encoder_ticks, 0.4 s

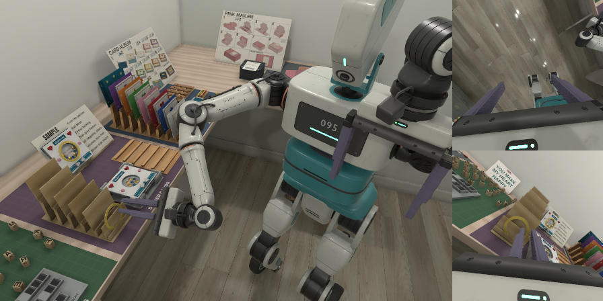R joints 87 21 -116 80 -148 115 94, 599 -350 922, 38 -90 -20, -73 -43 53, 18. L joints 156 27 -125 80 -36 104 -139, 399 187 1218, 0 0 -100, 0 -100 0, 128. Torso joints 310. Base. Camera 874 231 1603, -61 -49 -62, -65 75 4
3040,2287,727,2954,359,3353,3121,18,3823,2356,625,2961,1637,3231,471,128,310,0,0,2048

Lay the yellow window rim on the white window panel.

3059,2293,683,2941,385,3311,3137,18,3823,2357,624,2963,1637,3230,472,128,311,0,0,2048
